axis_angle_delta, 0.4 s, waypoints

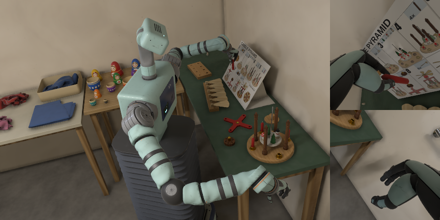R 574 -272 942, -1 0 -100, 72 70 0, 35, tips 12 15 104, 18 63 106, 4 63 105. L 281 640 1037, -14 18 -97, -61 -79 -6, 3, tips 13 -29 104, 13 -51 105, 6 -38 52. Base. Camera 548 -1029 1897, -35 74 -57, 93 32 -16

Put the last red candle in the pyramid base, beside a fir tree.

right position: 0.0 0.0 0.0; rotation: 0.85 -0.52 0.05 0.1; gripper: 3.5; thumb: 0.0 0.0 0.0; index: 0.0 0.0 0.0; middle: 0.0 0.0 0.0
left position: 8.8 -12.2 3.2; rotation: -0.07 -0.02 -1.00 13.0; gripper: 0.0; thumb: 0.1 -1.0 -0.3; index: 0.2 0.9 -0.3; middle: 0.0 0.0 0.0
base: 0.0 0.0 0.0
